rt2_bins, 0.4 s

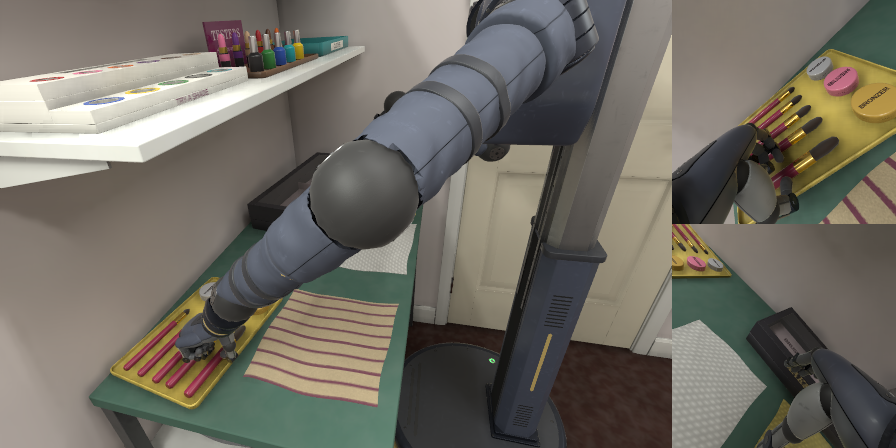R 384 -192 613, 0 0 -100, 99 16 0, 96, tips 15 -12 123, 21 106 124, 4 106 125, -13 107 122, -28 104 102. L 551 384 474, 0 0 -100, -99 17 0, 10, tips 17 -29 106, 18 -65 107, 6 -43 74, -10 -40 66, -22 -39 60. Base. Camera 184 770 1021, 24 -83 -50, -97 -25 -6

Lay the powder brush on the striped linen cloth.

0 128 128 128 128 128 128 0 128 128 128 128 128 128 128 128 128 128 128 128 128 128 128 129 128 122 128 128 128 227 128 128 128 128 128 128 128 128 128 128 128 128 128 128 128 128 128 128
